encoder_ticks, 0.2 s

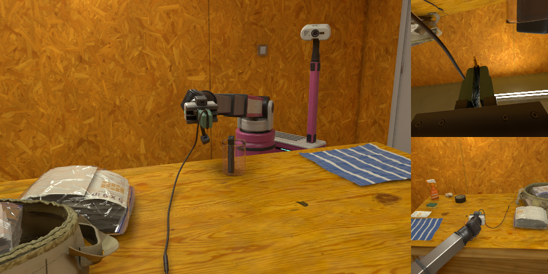R joints -27 101 153 192 63 -39 118, 801 556 161, 47 87 -13, -88 48 0, 6. Camera 1494 1332 385, -64 -72 -25, -74 67 -2
1740,3195,153,192,2768,1606,3387,6

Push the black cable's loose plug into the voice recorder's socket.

1737,3196,152,191,2765,1608,3390,0
